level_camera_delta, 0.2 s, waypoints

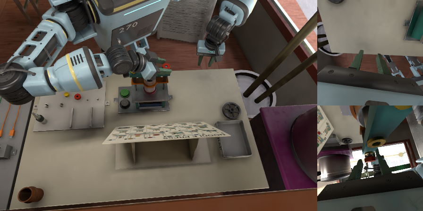R 49 608 469, 74 58 34, -42 0 91, 44. L 246 723 582, 0 100 0, -99 0 10, 39. Base. Camera 866, 3 90 44, 100 -4 0

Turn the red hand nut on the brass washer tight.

R492489496 L490491495500497500500 B500500500
